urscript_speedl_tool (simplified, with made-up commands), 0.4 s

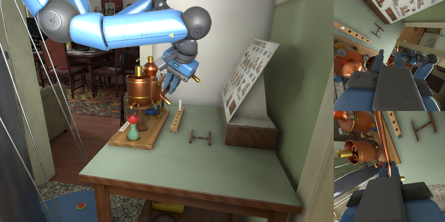R 13 175 675, -25 84 49, 81 46 -37, 12. L 38 46 921, 36 72 -59, 16 -67 -73, 32. Base. Camera 1176, 1 35 94, 100 -2 0

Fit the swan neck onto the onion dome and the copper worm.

right: speedl(in_tool([0.148, -0.121, 0.013, 0.58, 0.36, 0.39]), a=5)
right: rq_move(255)
left: speedl(in_tool([-0.001, 0.001, 0.001, -0.01, 0.00, -0.01]), a=5)
left: rq_move(167)
set_base([0.000, 0.000, 0.000])
